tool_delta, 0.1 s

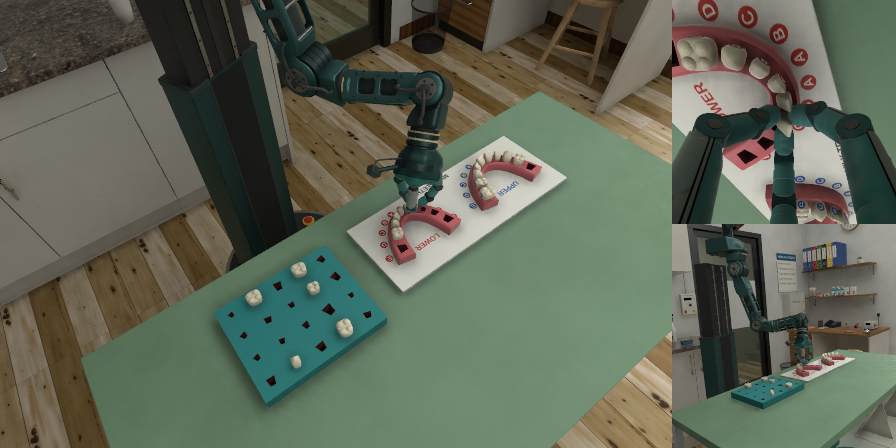R 120 720 616, 0 100 0, 31 0 95, 10, tips 0 -13 152, 12 7 152, -12 7 152. Base. Camera 776, -5 78 62, 100 7 0

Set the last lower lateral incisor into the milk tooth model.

R500500506500500500490t500506497i492495496m508496496 B500500500
